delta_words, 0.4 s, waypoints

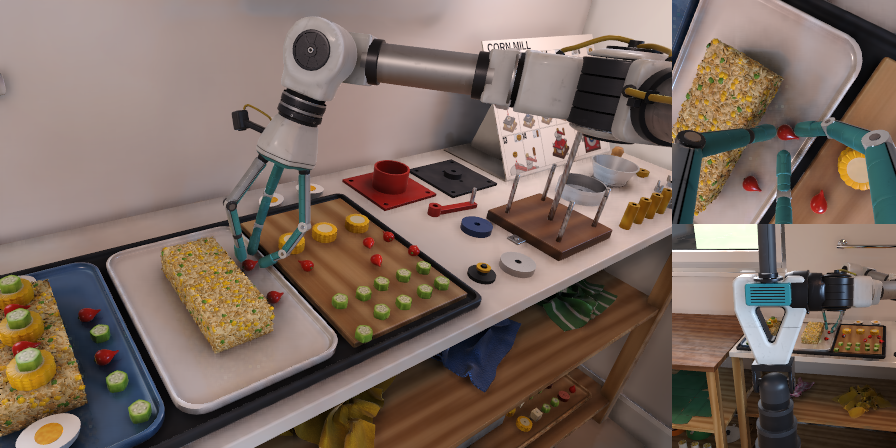R -83 419 605, -26 95 -18, 78 32 54, 23, tips 0 -16 200, 17 9 199, -16 9 199. Camera 458, 4 51 86, 100 -9 0

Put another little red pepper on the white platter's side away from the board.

R right 63 up 24 away 3 tipaway 6 cw 14 tipright 14 open 1t500498500i499500500m501500500
